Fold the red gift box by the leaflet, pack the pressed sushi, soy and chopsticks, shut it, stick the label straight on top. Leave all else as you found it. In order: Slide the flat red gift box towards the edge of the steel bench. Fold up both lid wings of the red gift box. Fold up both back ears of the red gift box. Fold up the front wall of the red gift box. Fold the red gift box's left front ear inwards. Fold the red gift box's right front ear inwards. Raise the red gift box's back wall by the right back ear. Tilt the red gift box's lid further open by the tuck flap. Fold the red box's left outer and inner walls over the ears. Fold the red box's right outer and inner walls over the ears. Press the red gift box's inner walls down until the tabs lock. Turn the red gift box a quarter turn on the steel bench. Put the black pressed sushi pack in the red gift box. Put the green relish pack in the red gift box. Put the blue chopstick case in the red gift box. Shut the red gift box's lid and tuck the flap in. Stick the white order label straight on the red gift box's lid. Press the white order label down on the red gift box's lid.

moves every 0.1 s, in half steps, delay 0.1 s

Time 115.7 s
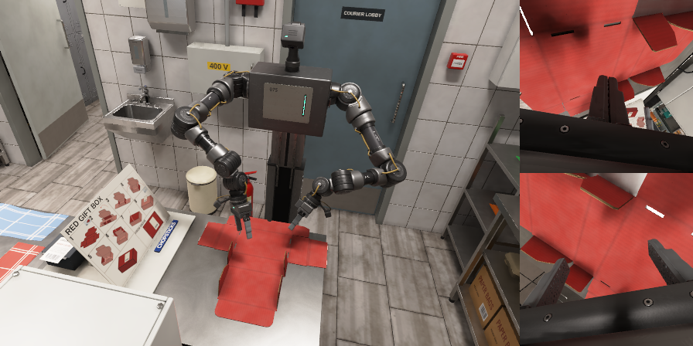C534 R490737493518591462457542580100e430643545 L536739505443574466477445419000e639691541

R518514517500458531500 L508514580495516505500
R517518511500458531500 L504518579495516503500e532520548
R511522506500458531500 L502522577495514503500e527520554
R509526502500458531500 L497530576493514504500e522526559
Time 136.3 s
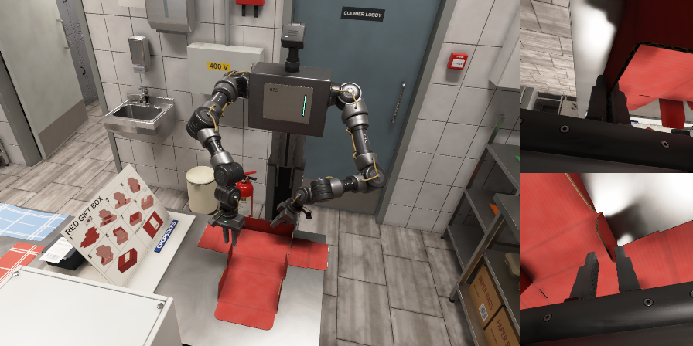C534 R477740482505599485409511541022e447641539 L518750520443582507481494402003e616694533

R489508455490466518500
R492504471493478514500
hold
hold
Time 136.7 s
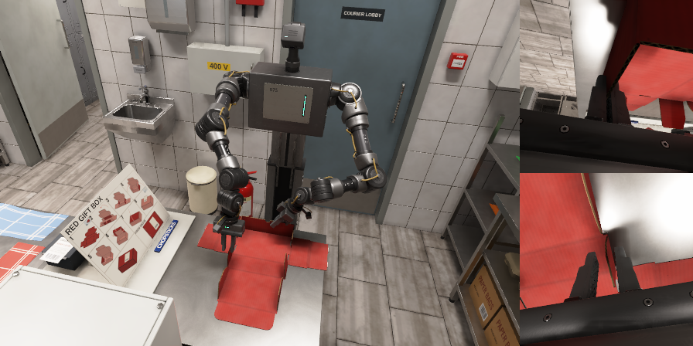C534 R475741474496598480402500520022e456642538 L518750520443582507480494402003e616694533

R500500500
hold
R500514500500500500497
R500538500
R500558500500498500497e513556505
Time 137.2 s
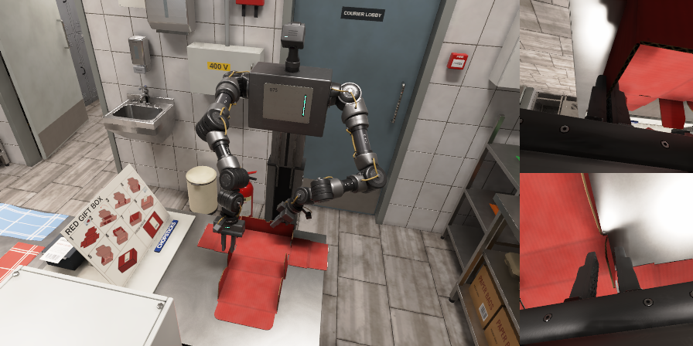C534 R475742474496598479402500520020e456642537 L518750520443582507480494402003e616694533

R500564500e514568509
R500552502
R500530502
hold
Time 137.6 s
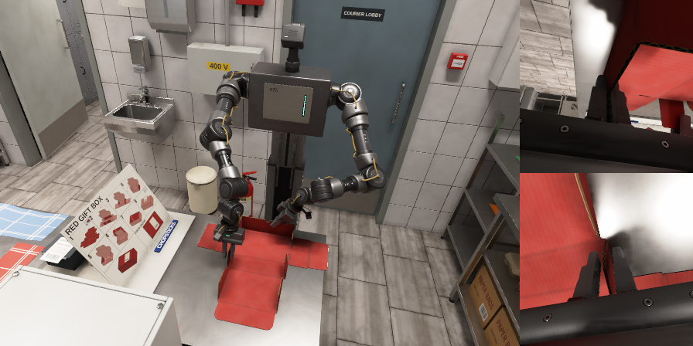C534 R475753474496598480402500519017e459654539 L518750520443582507480494402003e616694533

hold
R500500500500500500497
hold
hold
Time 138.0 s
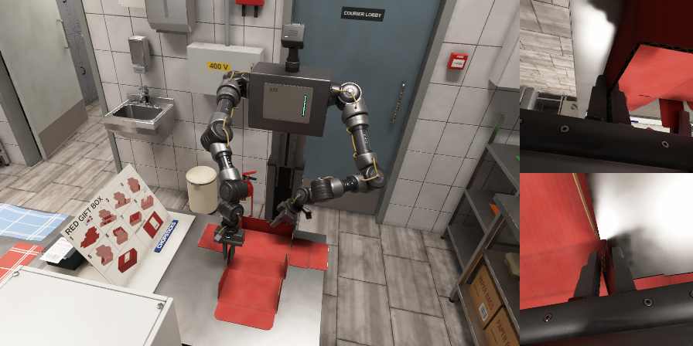C534 R475754474496598479402500519014e460654539 L518750520443582507480494402003e616694533

R500500500500500500497
hold
R500500498500500500497
hold
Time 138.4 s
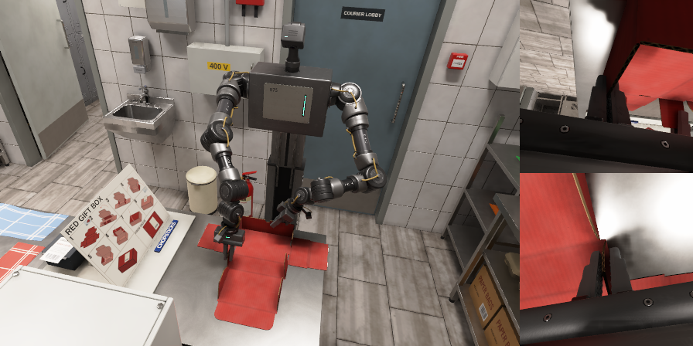C534 R475754474496598479402500519006e460654539 L518750520443582507480494402003e616694533

R500500500500500500497
hold
hold
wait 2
R501496504500500500508
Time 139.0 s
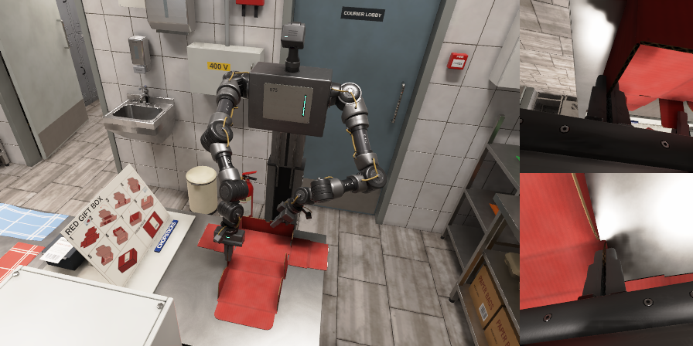C534 R475754474496598479402500519002e460654539 L518750520443582507480494402003e616694533

R502490508496500501500
R503484516494500499500
R506480521492500500500 L500502498500500500500
R508478529490498500500
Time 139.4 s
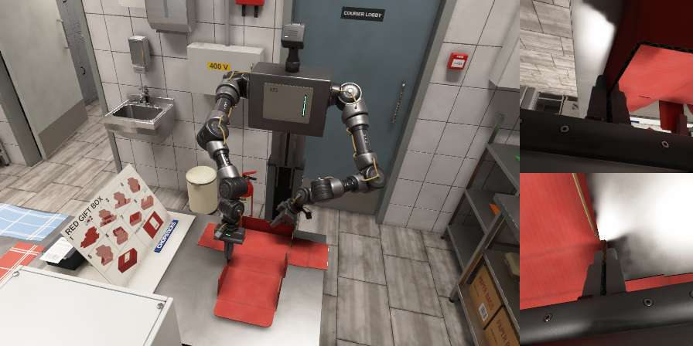C534 R475752476495597476402500520003e456652539 L518750521443582508480495402003e616694533

R511478534488498500500
R513482542488498500500
R514488546488498500500
R516492550488498500500 L497502495
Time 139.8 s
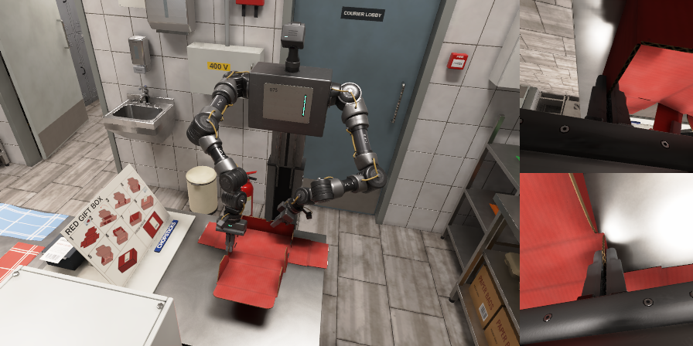C534 R476748481493594466402500521003e446647540 L519750521443582509479496402003e616694533

R516498550488496500500
R516504550488496500500
R516510550488496500500
R516516548488498502500
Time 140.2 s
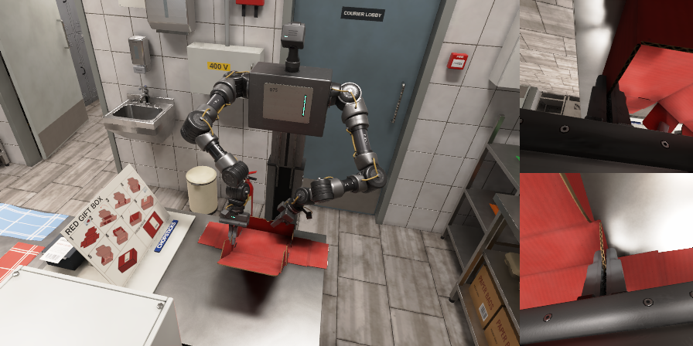C534 R478747489491590456402500520003e440646542 L519750521443582509479496402003e616694533

R514520546488498502500e498514502
R512524540488498502500
R512526536488496500500
R511528534492496502500
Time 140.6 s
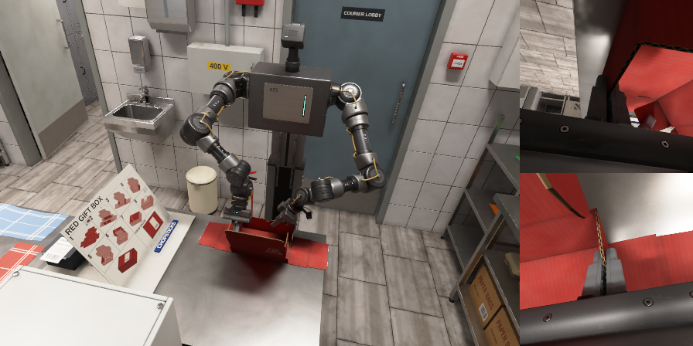C534 R479750497489585448402500521003e439649542 L519750521443582509479496402003e616694533

R510530531e490542512
R508528521500498500500e487544515
Re490526510
R503510505
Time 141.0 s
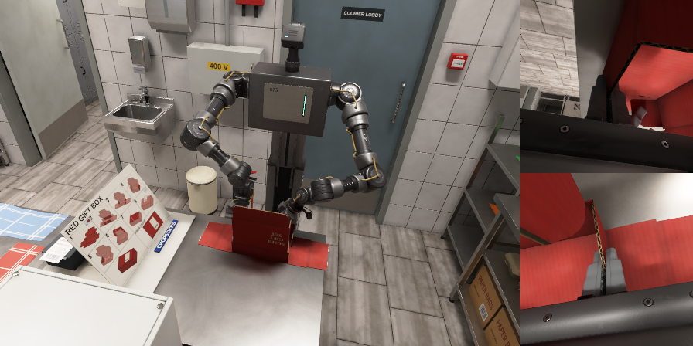C534 R480754501489582444402500520003e438656544 L519750521443582509479496402003e616694533

hold
hold
R503512505
R504518509
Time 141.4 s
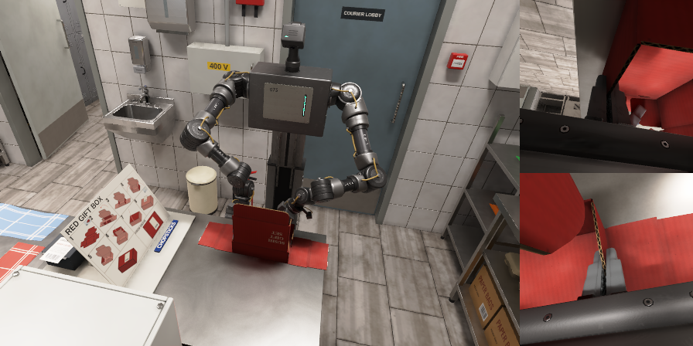C534 R480754501489582444402500520003e438657545 L519750521443582509479496402003e616694533

R504518509
hold
hold
R502506502502498500490
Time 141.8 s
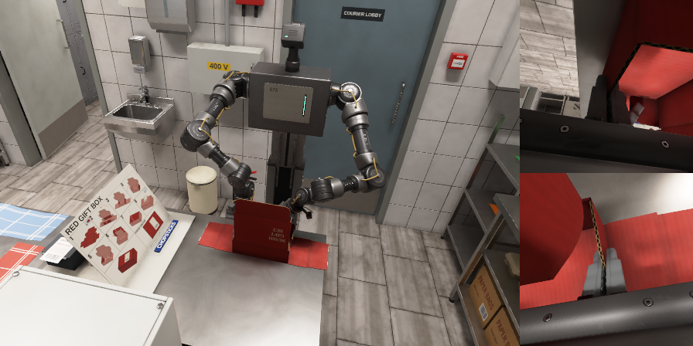C534 R481756502489582444402500520003e438658545 L519750521443582509479496402003e616694533

L496502493496498501527
L494500493
R500504500 L496498493
L499492494
